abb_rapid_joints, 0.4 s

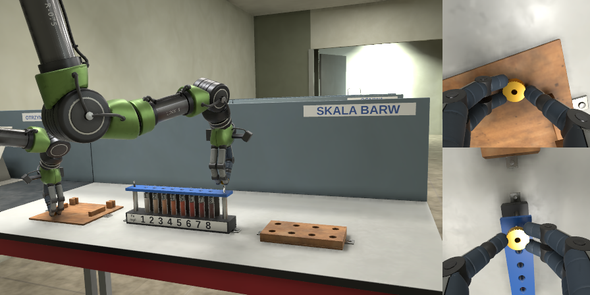R joints 0 5 96 17 -65 153, 562 -191 148, 0 0 -100, -91 -42 0, 18, tips 0 -18 145, 12 17 146, -12 17 146. L joints 7 -26 104 -41 -77 -88, 280 318 27, 0 0 -100, 0 100 0, 18, tips 0 18 145, 12 -18 146, -12 -18 147. Torso joints 767. Base. Camera -157 -962 363, 67 73 -12, 73 -68 -4
T_ROB_R: MoveAbsJ [-0.1,5.4,96.4,16.9,-65.4,153.2], vmax, fine, tool0;
T_ROB_R: g_MoveTo 17.6;
T_ROB_R: Set_thumb [0.0,-17.9,144.7];
T_ROB_R: Set_index [11.5,16.8,146.2];
T_ROB_R: Set_middle [-11.5,16.8,146.4];
T_ROB_L: MoveAbsJ [7.4,-25.6,104.4,-40.9,-76.8,-88.3], vmax, fine, tool0;
T_ROB_L: g_MoveTo 18.4;
T_ROB_L: Set_thumb [0.0,17.7,145.0];
T_ROB_L: Set_index [11.5,-17.9,146.5];
T_ROB_L: Set_middle [-11.5,-17.6,146.9];
Set_torso [767.1];
Set_base [0.0,0.0,0.0];

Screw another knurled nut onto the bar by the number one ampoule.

T_ROB_R: g_MoveTo 2.9;
T_ROB_R: Set_thumb [0.0,-7.5,140.9];
T_ROB_R: Set_index [11.5,9.4,143.9];
T_ROB_R: Set_middle [-11.5,8.2,143.5];
T_ROB_L: MoveAbsJ [3.2,-27.1,119.6,-39.8,-88.3,-96.0], vmax, fine, tool0;
T_ROB_L: g_MoveTo 3.7;
T_ROB_L: Set_thumb [0.0,11.0,142.6];
T_ROB_L: Set_index [11.5,-11.6,144.8];
T_ROB_L: Set_middle [-11.5,-11.4,144.8];
Set_base [-0.1,0.0,0.0];
